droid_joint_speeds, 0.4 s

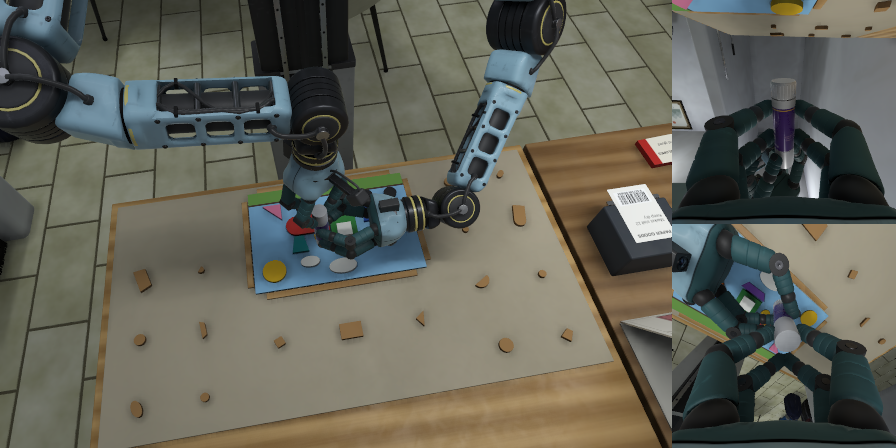R joints 64 23 -97 110 62 -88 141, 326 -37 183, -2 -9 -100, 63 -77 6, 16, tips 18 -14 127, 19 18 130, -19 4 130, -19 -4 129. L joints 12 26 -54 68 -40 58 -38, 340 -23 134, 0 -100 -3, 100 0 -1, 15, tips 19 15 130, 19 -16 130, -19 -16 130, -19 16 130. Torso joints 871. Base. Camera 723 -53 805, -50 7 -86, 17 99 -2

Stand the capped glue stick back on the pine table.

[0.08, 0.01, 0.00, 0.06, 0.08, -0.02, 0.03, 0.99, 0.000, 0.000, 0.000, 0.000, 0.000, 0.000, 0.000, 0.000, 0.000, 0.000, 0.000, 0.000, 0.00, 0.00, 0.00, 0.00, 0.00, 0.00, 0.00, 0.99, 0.000, 0.000, 0.000, 0.000, 0.000, 0.000, 0.000, 0.000, 0.000, 0.000, 0.000, 0.000, 0.001, 0.000, 0.000, 0.000]
